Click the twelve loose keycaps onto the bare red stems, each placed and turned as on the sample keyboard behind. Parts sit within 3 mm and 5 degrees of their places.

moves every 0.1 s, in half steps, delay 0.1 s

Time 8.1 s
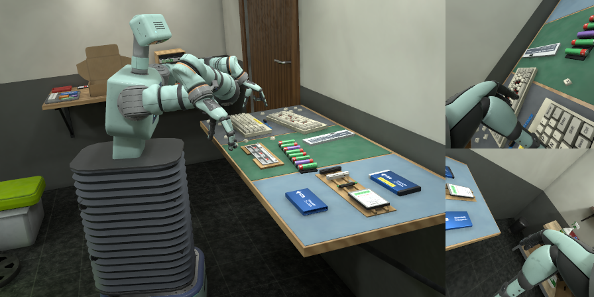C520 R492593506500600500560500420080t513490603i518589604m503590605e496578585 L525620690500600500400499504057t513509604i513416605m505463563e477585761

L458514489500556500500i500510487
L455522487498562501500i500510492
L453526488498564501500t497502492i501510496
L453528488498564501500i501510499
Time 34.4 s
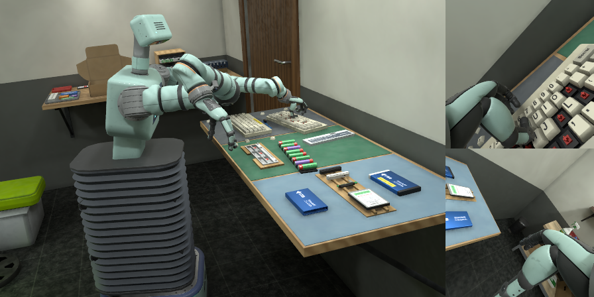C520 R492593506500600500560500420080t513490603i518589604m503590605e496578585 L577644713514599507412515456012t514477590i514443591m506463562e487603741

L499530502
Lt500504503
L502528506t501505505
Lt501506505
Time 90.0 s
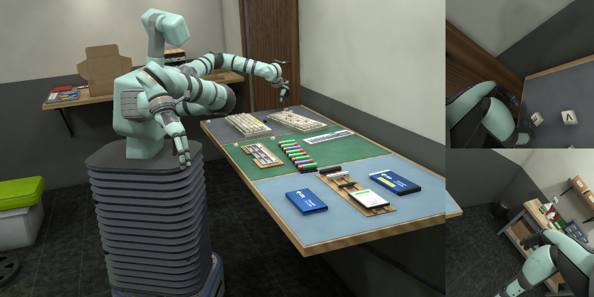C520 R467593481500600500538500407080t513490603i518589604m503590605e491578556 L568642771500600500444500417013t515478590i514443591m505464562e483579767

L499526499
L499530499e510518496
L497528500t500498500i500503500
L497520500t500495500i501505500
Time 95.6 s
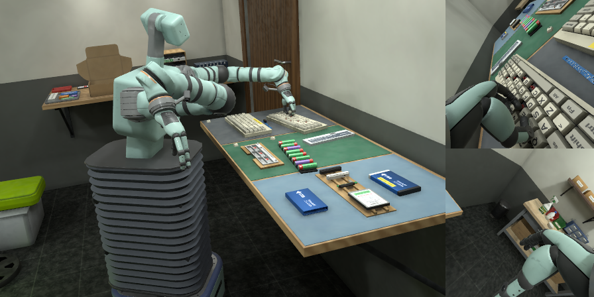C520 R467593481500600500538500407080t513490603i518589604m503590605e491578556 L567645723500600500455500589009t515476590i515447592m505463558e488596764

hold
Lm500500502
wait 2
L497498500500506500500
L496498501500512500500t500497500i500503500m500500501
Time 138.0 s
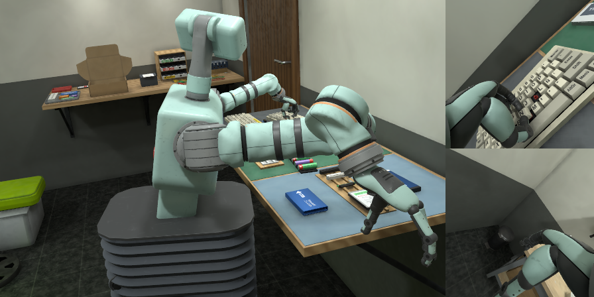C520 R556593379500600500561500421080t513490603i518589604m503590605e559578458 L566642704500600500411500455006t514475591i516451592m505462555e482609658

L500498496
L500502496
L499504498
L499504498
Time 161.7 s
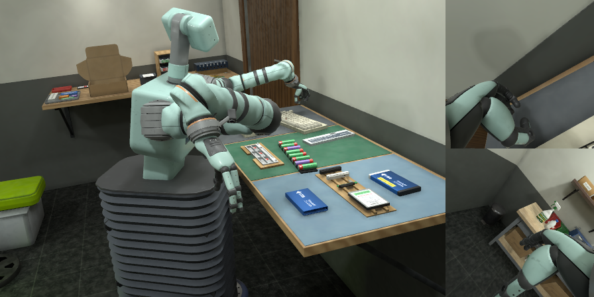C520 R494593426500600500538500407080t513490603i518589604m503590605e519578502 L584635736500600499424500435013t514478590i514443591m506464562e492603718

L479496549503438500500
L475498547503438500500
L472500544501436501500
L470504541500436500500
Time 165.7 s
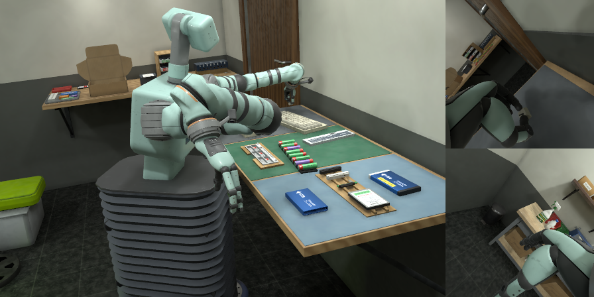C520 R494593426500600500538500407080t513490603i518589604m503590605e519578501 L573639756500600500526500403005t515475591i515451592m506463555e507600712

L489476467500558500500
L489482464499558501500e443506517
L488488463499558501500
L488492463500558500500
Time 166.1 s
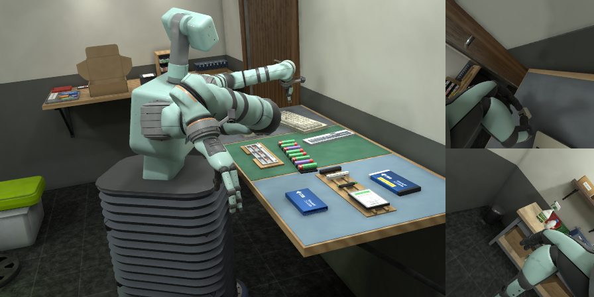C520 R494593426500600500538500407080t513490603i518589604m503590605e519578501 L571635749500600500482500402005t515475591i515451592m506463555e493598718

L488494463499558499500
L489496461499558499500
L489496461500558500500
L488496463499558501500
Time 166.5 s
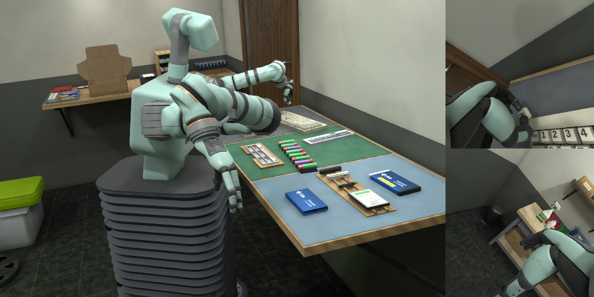C520 R494593426500600500538500407080t513490603i518589604m503590605e519578502 L569635741500600500441501419005t515475591i515451592m506463555e482604719

L488498463499558501500
L489498461500558500500
L488496460500558500500
L486496461500558500500
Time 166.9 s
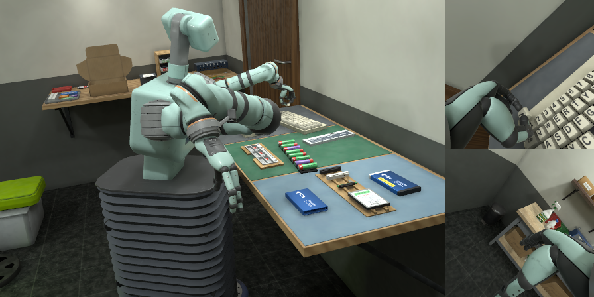C520 R494593426500600500538500407080t513490603i518589604m503590605e519578502 L567635733500600501412500452005t515475591i515451592m506463555e475608719

L488496463499558501500
L489498461499558501500e499520493
L489500461499558499500e502518493
L488500463499558499500e504512496
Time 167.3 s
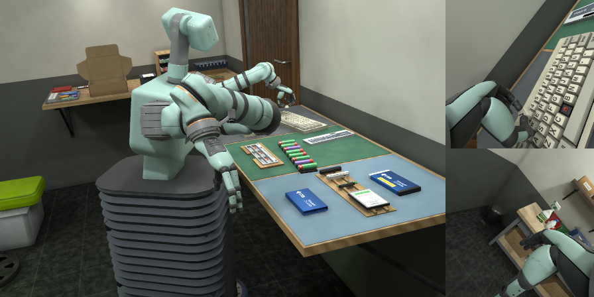C520 R494593426500600500538500407080t513490603i518589604m503590605e519578502 L564635724500600500400500495005t515475591i515451592m506463555e472612718

L489502464499558501500e511508498
L490508466499558501500
L490510468500560500500
L490510474500560500500
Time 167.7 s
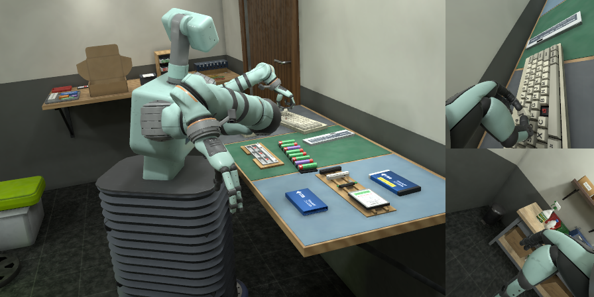C520 R494593426500600500538500407080t513490603i518589604m503590605e519578501 L562637716500600500410500544005t515475591i515451592m506463555e474615717

L493510480500558500500
L495512486500556500500
L496510490500552500500
L496510493500548500500
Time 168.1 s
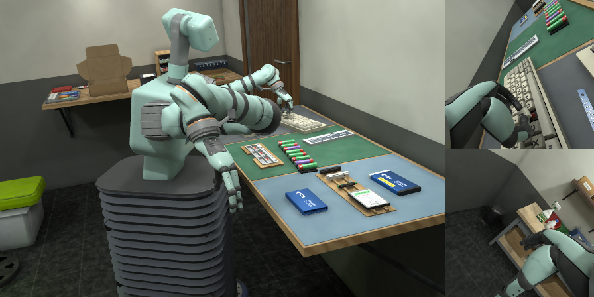C520 R494593426500600500538500407080t513490603i518589604m503590605e519578501 L562640712500600500433500574005t515475591i515451592m506463555e478614717

L496508496500538500500e531498496
L497506497500528500500
L497502497501514501500
hold
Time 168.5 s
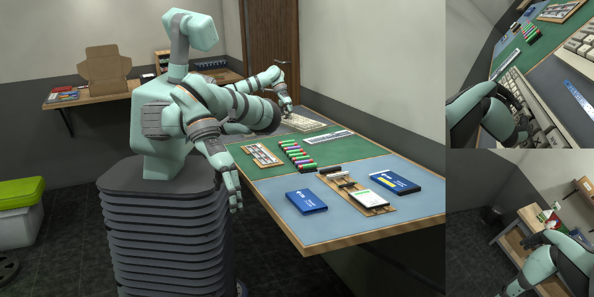C520 R494593426500600500538500407080t513490603i518589604m503590605e519578502 L561642712500600499454501589005t515475591i515451592m506463555e484613716

L497496500500500500500
L497496500
hold
L499496496
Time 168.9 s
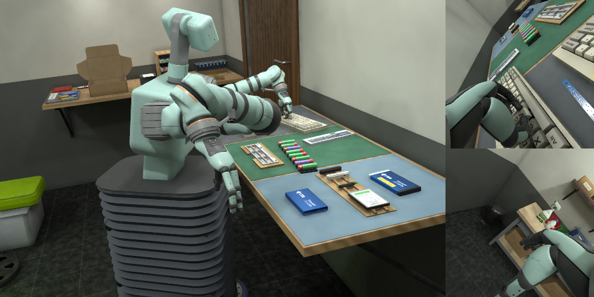C520 R494593426500600500538500407080t513490603i518589604m503590605e519578502 L561642712500600500455500589005t515475591i515451592m506463555e485613716

L500498494
L499502496
L497506497
L499506499
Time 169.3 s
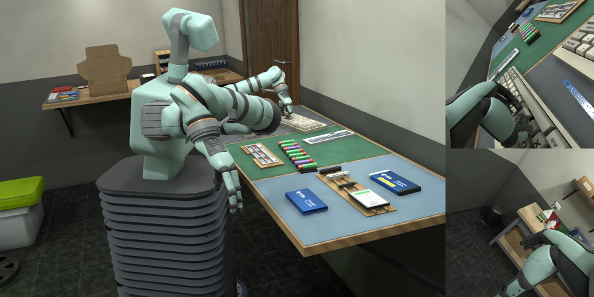C520 R494593426500600500538500407080t513490603i518589604m503590605e519578502 L562643711500600500455500589005t515475591i515451592m506463555e485613716

L499502499i501503499
Lt500499500i500501500
Lt500501500i500499500
Lt500502500
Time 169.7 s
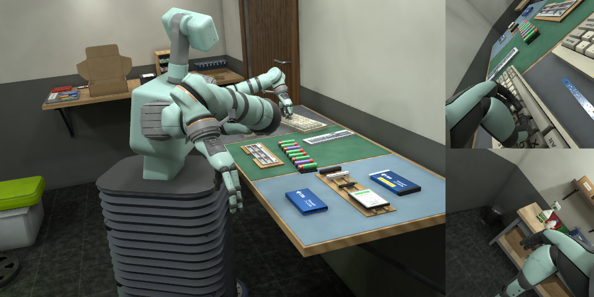C520 R494593426500600500538500407080t513490603i518589604m503590605e519578502 L562644711500600500455500589005t515474591i515451592m506463555e485614716

L497498500t500503500i500497500
Lt500501500i499495500m500500503
Lm500500505
Lm500500505
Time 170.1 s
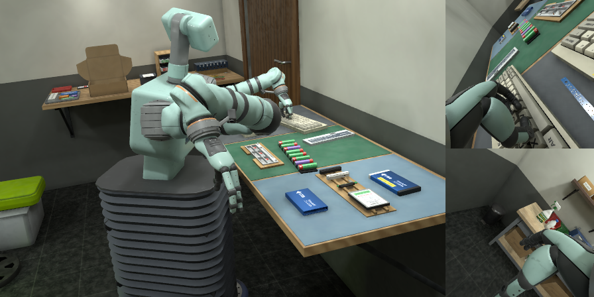C520 R494593426500600500538500407080t513490603i518589604m503590605e519578502 L562645711500600500455500589009t515476591i515447592m506464557e485614716

Li500499500
hold
hold
L499496501501498499500
L497498503501496499500t500497500i500503500m500500502
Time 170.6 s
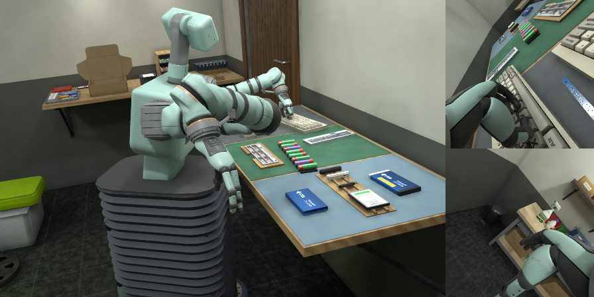C520 R494593426500600500538500407080t513490603i518589604m503590605e519578502 L562645711500600500455500589009t515476591i515446592m506463561e485614716

L497498503500496500500t500495500i500505500
hold
Li501505500
Li501505500
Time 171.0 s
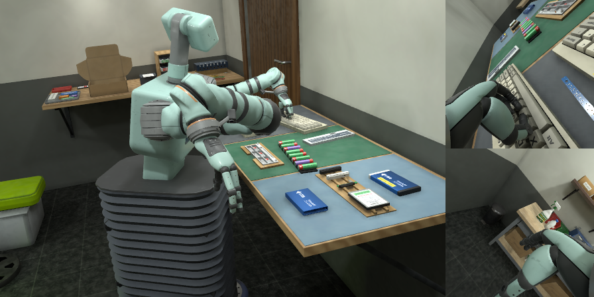C520 R494593426500600500538500407080t513490603i518589604m503590605e519578502 L562645712500600500453500588003t515472591i515449592m506464562e484614716

Lt500502499i500502499m500500499
Lm500500498
L497498500t500501499
hold
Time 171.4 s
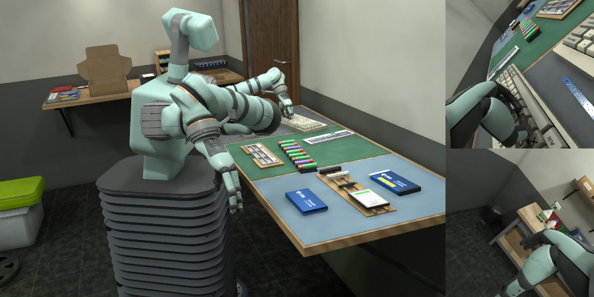C520 R494593426500600500538500407080t513490603i518589604m503590605e519578502 L562645712500600500453500588004t514474590i515450592m506464561e484614716

Lt500501500i500499500
Lt500502500i500497500m500500501
Li499495500m500500502
hold
hold
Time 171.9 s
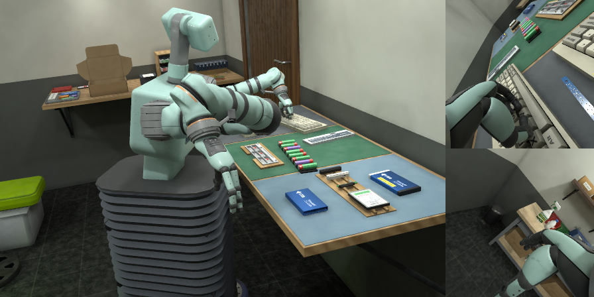C520 R494593426500600500538500407080t513490603i518589604m503590605e519578502 L562645712500600500453500588007t514475590i515448591m506464561e484614716

Li500498500
hold
hold
L499488496493500495500t500503500i500497500
L500482492485500492500i499497500
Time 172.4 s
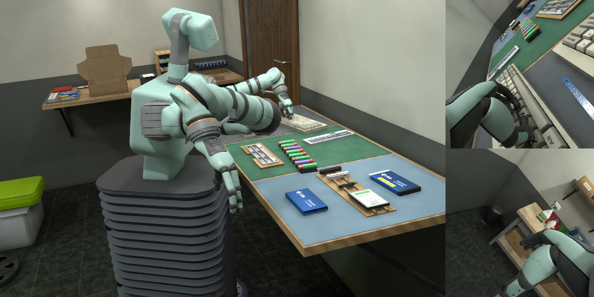C520 R494593426500600500538500407080t513490603i518589604m503590605e519578502 L562644711501600498453502588010t514476590i515444591m506464562e484615716

L502488482482500489500i500499500
L505494476482500489500
L504500483
L499506493
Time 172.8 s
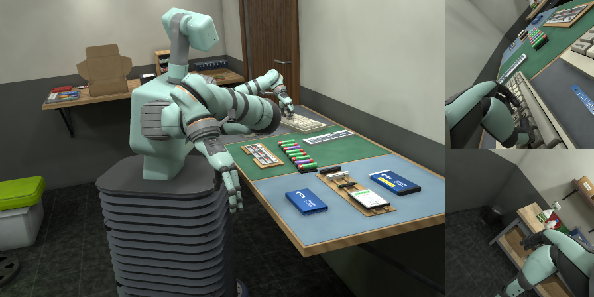C520 R494593426500600500538500407080t513490603i518589604m503590605e519578502 L563643708507599487453515587012t514478590i515443591m506464562e484618714

L497512497
L497518500
L497528500
L499532499
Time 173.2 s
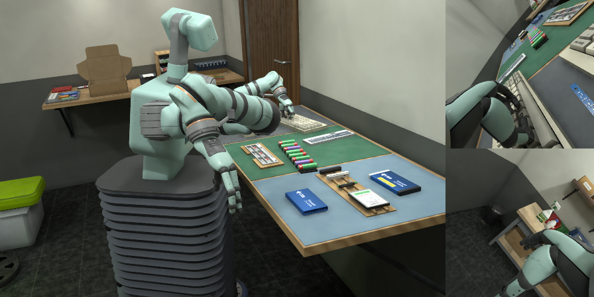C520 R494593426500600500538500407080t513490603i518589604m503590605e519578502 L563645707508599487453515587011t514477588i515443591m506464562e484619714

L501534499t501502503
L503534500496500501500t503502504
Lt503502505
Lt503503505
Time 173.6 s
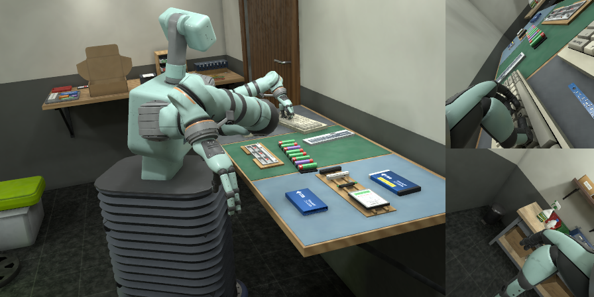C520 R493594425500600500538500407080t513490603i518589604m503590605e519578502 L563645707507599489453513587010t513476587i515443591m506464562e484619714

L501530499t503507505i499497500
L501520499t502515505i498491500
L501506499t502521506i498486502
L499488501t502529509i499485506
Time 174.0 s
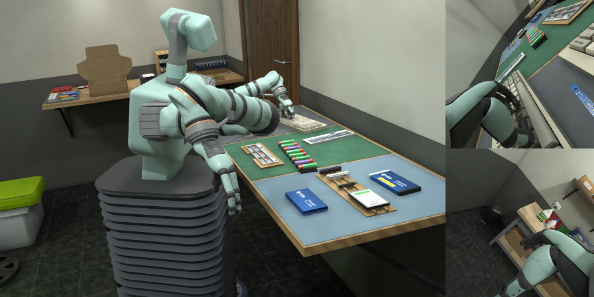C520 R494594425500600500538500407080t513490603i518589604m503590605e519578502 L563645707507599489453513587017t513480588i514438592m506464562e485619714

L496472504496498498500t502528508i500489507
L489446497500490500500t501523504i500494504e487482509
L484422485504480502500t499510501e481470515
L483410475507474505500t498494500e474458519
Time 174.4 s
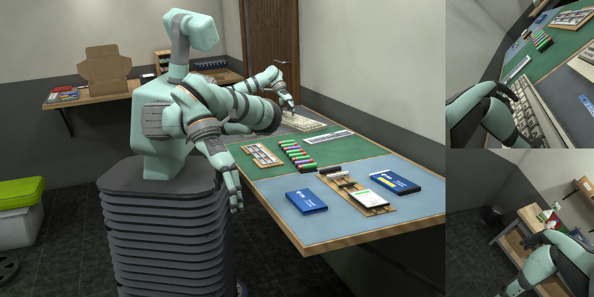C520 R494593426500600500538500407080t513490603i518589604m503590605e519578501 L563636706507599489448513585051t515508598i513425598m506464562e483616715

L483410469508468506500t498489500e476452519
L484418471507468507500e482452516
L486430475505472506500
L487450477505478506500
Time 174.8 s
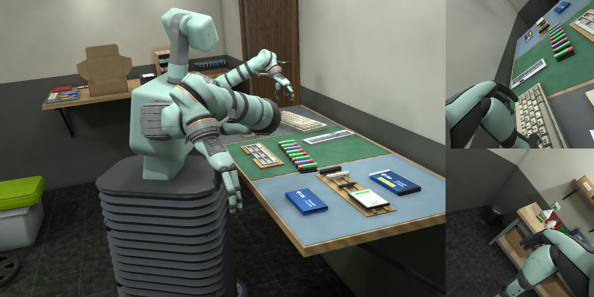C520 R494593426500600500538500407080t513490603i518589604m503590605e519578502 L559618701504600497430505571042t513498598i513424598m506464562e477606719

L487468480504484507500
L492484488503492506500t500499500
hold
L497498500500500500500
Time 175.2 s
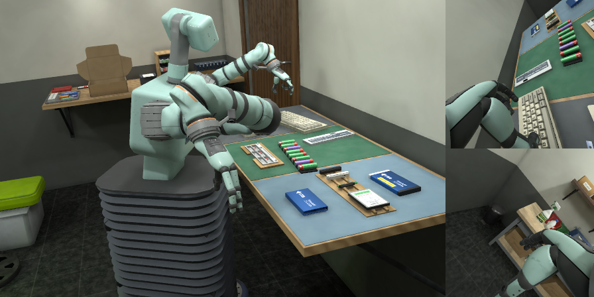C520 R494593426500600500538500407080t513490603i518589604m503590605e519578502 L557612697500600500423500563041t513497598i513424598m506464562e475599721

L497498500
hold
hold
hold
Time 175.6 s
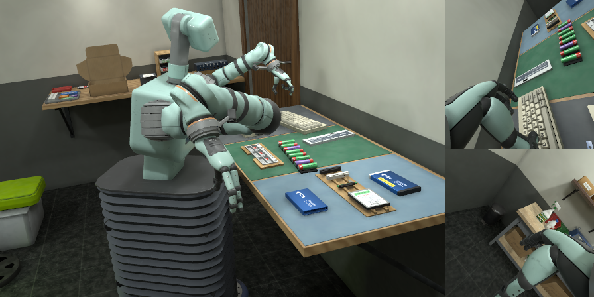C520 R494593426500600500538500407080t513490603i518589604m503590605e519578502 L557612698500600500423500563040t513497598i513424598m506464562e475599721

hold
hold
hold
hold
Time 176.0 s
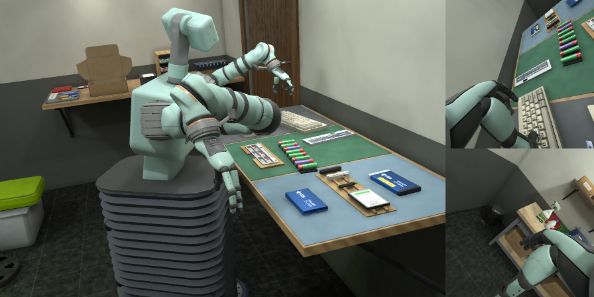C520 R494593426500600500538500407080t513490603i518589604m503590605e519578502 L557612697500600500423500564040t513497598i513424598m506464562e475599721

done
